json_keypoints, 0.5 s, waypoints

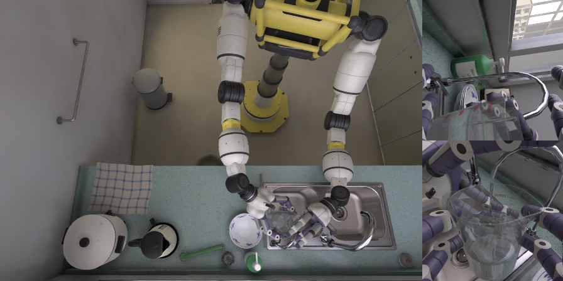R 1055 188 119, 31 83 -46, 94 -33 5, 104, tips 29 -66 234, 29 63 234, -29 61 234, -29 -64 234. L 1123 231 150, 80 -59 -2, -8 -15 99, 202, tips 29 117 235, 29 -117 235, -29 -117 234, -29 117 235. Camera 1107 -162 1389, -28 -9 -96, -28 96 -1
{"right": {"points": [1017.6, 88.8, 174.7, 996.4, 208.6, 116.2, 1113.2, 168.3, 122.2], "thumb": [29.5, -66.3, 234.1], "index": [29.5, 63.0, 234.4], "middle": [-29.5, 61.3, 234.5], "ring": [-29.5, -64.3, 234.4]}, "left": {"points": [1026.1, 301.9, 152.8, 1113.8, 214.5, 259.3, 1131.3, 246.7, 40.7], "thumb": [29.5, 116.7, 234.6], "index": [29.5, -116.8, 234.5], "middle": [-29.5, -117.2, 234.4], "ring": [-29.5, 116.8, 234.5]}}

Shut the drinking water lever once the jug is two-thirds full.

{"right": {"points": [1017.4, 88.4, 176.7, 1003.1, 205.8, 118.4, 1106.0, 170.3, 123.7], "thumb": [29.5, -43.5, 230.7], "index": [29.5, 26.0, 227.4], "middle": [-29.5, 24.5, 226.6], "ring": [-29.5, -28.3, 228.5]}, "left": {"points": [1025.8, 301.9, 153.3, 1113.4, 214.3, 259.8, 1131.0, 246.6, 41.2], "thumb": [29.5, 116.9, 234.5], "index": [29.5, -116.9, 234.5], "middle": [-29.5, -116.9, 234.5], "ring": [-29.5, 116.9, 234.5]}}
